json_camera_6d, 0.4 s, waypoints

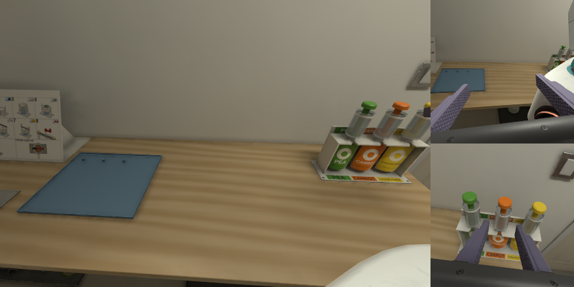R 568 -78 433, 5 -2 100, 100 3 -5, 50. L -277 124 -95, 24 -26 93, 96 -10 -28, 128. Base. Head -29 36. Camera 1370, 0 -81 -59
{"right": {"position": [0.568, -0.078, 0.433], "rotation": [0.032, -0.999, -0.021, 0.998, 0.033, -0.046], "gripper": 0.050}, "left": {"position": [-0.277, 0.124, -0.095], "rotation": [-0.168, -0.960, -0.222, 0.956, -0.103, -0.276], "gripper": 0.128}, "base": [0.000, 0.000, 0.000], "head": [-0.506, 0.627]}

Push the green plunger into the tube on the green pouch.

{"right": {"position": [0.571, -0.076, 0.432], "rotation": [0.033, -0.999, -0.018, 0.998, 0.034, -0.049], "gripper": 0.050}, "left": {"position": [-0.277, 0.124, -0.095], "rotation": [-0.168, -0.960, -0.222, 0.956, -0.103, -0.276], "gripper": 0.128}, "base": [0.000, 0.000, 0.000], "head": [-0.506, 0.627]}
